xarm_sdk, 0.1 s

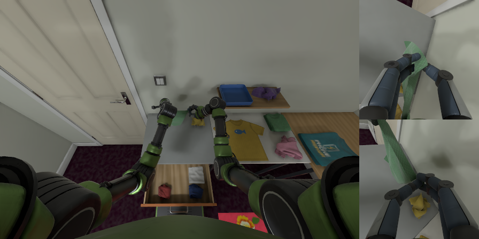R 662 -76 1076, 63 52 -58, 78 -41 47, 0, tips 0 -1 143, 12 3 146, -12 4 146. L 660 115 1074, 35 20 -91, 91 15 39, 0, tips 0 2 145, 12 -5 147, -12 -5 147. Base. Head 0 55. Camera 107 -1 1757, 57 0 -82, 0 -100 0
right.set_servo_cartesian([661.7, -75.9, 1076.1, 140.5, -41.7, 90.9])
right.set_gripper_position(0)
right.move_thumb(0.0, -0.6, 143.3)
right.move_index(11.5, 3.2, 146.0)
right.move_middle(-11.5, 3.9, 145.5)
left.set_servo_cartesian([659.8, 115.4, 1074.3, 157.1, -7.6, 102.5])
left.set_gripper_position(0)
left.move_thumb(0.0, 1.9, 145.2)
left.move_index(11.5, -5.3, 147.0)
left.move_middle(-11.5, -4.8, 146.9)
base.move(0.0, 0.0, 0.0)
head.move(-0.1, 55.0)

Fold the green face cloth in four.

right.set_servo_cartesian([660.9, -75.4, 1076.2, 147.4, -46.3, 79.6])
right.move_thumb(0.0, 25.0, 125.3)
right.move_index(11.5, -19.3, 132.8)
right.move_middle(-11.5, -18.0, 132.7)
left.set_servo_cartesian([659.1, 112.7, 1085.5, 157.0, -6.0, 102.0])
left.move_thumb(0.0, -27.7, 124.4)
left.move_index(11.5, 20.6, 131.9)
left.move_middle(-11.5, 19.8, 132.5)
base.move(0.1, 0.0, 0.0)
